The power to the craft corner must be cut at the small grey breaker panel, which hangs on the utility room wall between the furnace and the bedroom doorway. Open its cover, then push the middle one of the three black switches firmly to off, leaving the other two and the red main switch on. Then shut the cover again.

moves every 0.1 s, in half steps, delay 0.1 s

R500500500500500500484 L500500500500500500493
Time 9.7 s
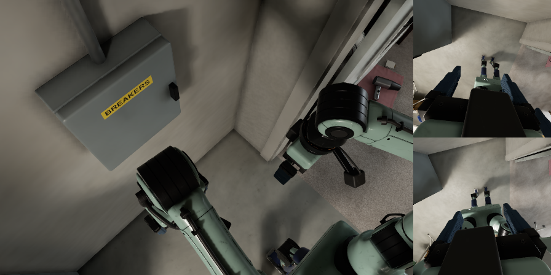C568 R552661299500600500571500570094e618632281 L491661275500600500571500570094e533640224

R504502516503498505500 L505498513505500504500
R510504540507496510470 L509498536510500511492
R515508573514494518500 L518496565518500518500
R517512602520490526484 L525494591526500525493
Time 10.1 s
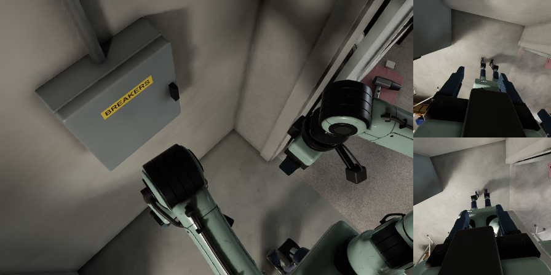C568 R553662305495600504570501571063e622632283 L493661279495600505571500570079e534639224

R511514621525488530500 L527494608531500529500
R501516628526488532485 L526496615533500533493
R489516627526488532500 L522500617533500533500
R478516626526488534484 L518502617533500533492
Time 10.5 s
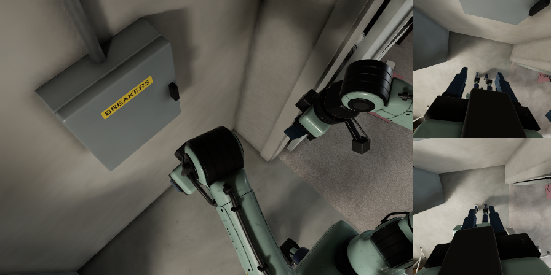C568 R554664323479597515565503576032e630633287 L496660296480596520571500570065e538637224

R466518626528488533500 L514504619534502532500
R456518624528488533484 L512508618534502532493
R447518620528488533500 L506512616534502532500
R438518615526488534500 L499516615533500533500
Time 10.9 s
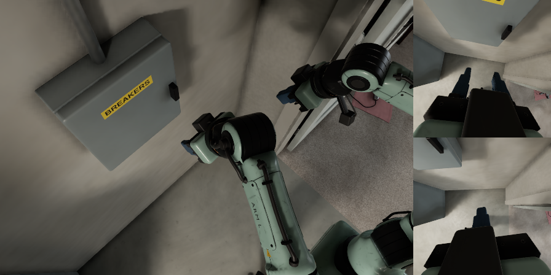C568 R548667344460588527559502581000e633634290 L499661316463585538572500570050e542636226

R439516604525490530500 L494520607532500531500
R443514590521492527500 L494520593527500526500
R456508568517494520500 L495516568522500520500
R468504543512496514500 L493512544514500513500
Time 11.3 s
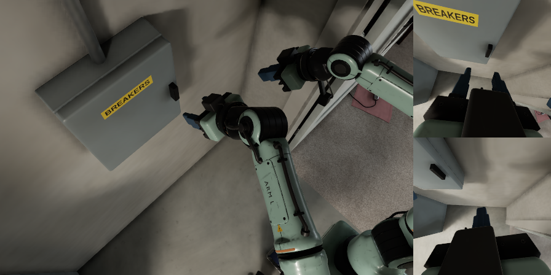C568 R538670361444575535554501584000e627634291 L498664333450569551571500570050e546637231

R481502524 L494506523508500507500
R491502509503498505500
hold
R500500500
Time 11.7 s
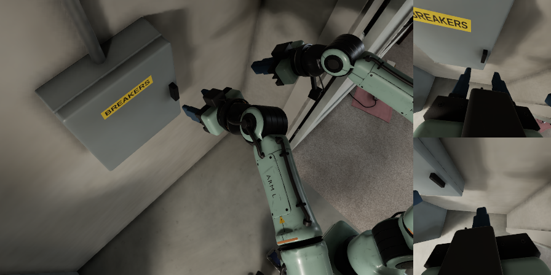C568 R535671366440571537552500585000e624635292 L498665338447565555571500570050e547638233

hold
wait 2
L497504504
L486518516
L470536534
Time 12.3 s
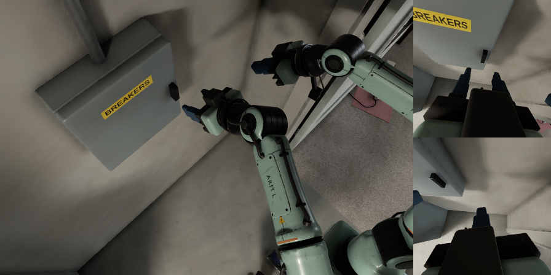C568 R535670366439571537552500585000e624635292 L498665338447565555571500570050e547638234

L452556552
L443566563
L445566560
L453556549501500502500
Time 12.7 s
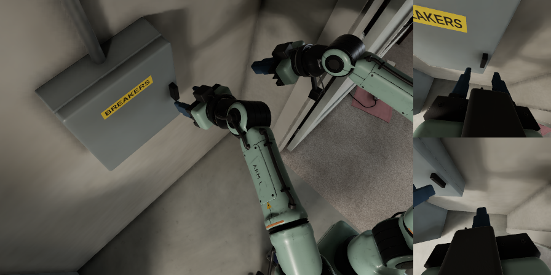C568 R535670366440571537552500585000e624635292 L491673345447565554571500570050e544643242

L467540533
L478526523
L487514514
L493508508
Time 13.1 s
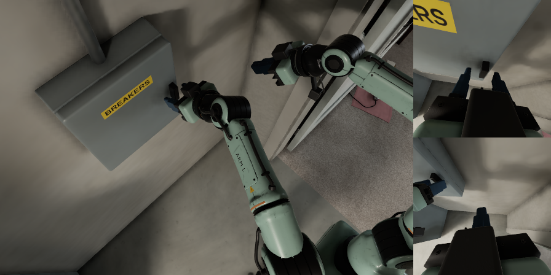C568 R535670366440571537552500585000e624635292 L484682352446564554571500570050e541650250

hold
hold
hold
L500500500500500500460
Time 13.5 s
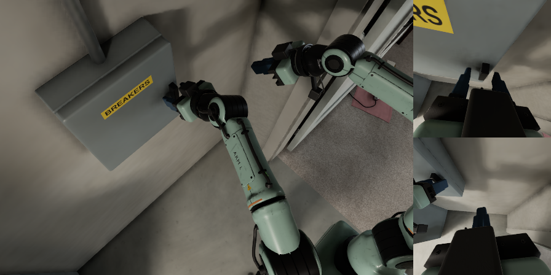C568 R535670366440571537552500585000e624635292 L483682353446564555571500570050e541651251

L500500500500500500460
L500500500500500500469
hold
hold
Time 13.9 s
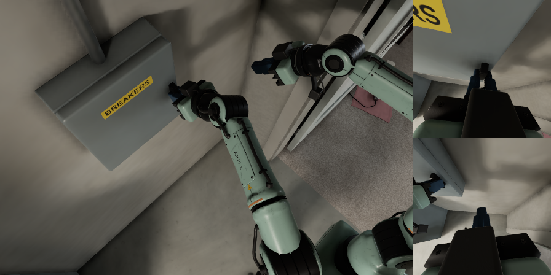C568 R535670366439571537552500585000e624635292 L484682353446564555572500570014e541651251

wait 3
L504500491500504500500
L512500480500510500500
L523500461500520500500
L533500442500528500500
L536500423499536498500
